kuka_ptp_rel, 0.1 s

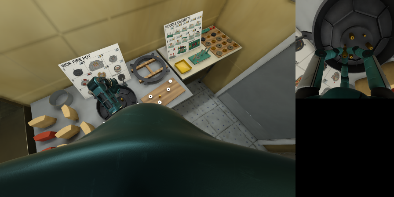R joints -41 20 96 -38 -99 -120, 443 225 105, 0 0 -100, -86 51 0, 12, tips 0 -14 151, 12 7 151, -12 7 151. Torso joints 730. Base. Camera 90 0 802, 41 -1 -91, -2 -100 0

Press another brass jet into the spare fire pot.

PTP_REL {A1 -0.16, A2 -0.51, A3 0.24, A4 0.30, A5 0.83, A6 0.10}
GRIP(0.0)
SET_thumb({thumb_x 0.0, thumb_y -1.0, thumb_z 0.9})
SET_index({index_x 2.0, index_y 1.0, index_z 2.0})
SET_middle({middle_x -1.0, middle_y 1.0, middle_z 2.0})
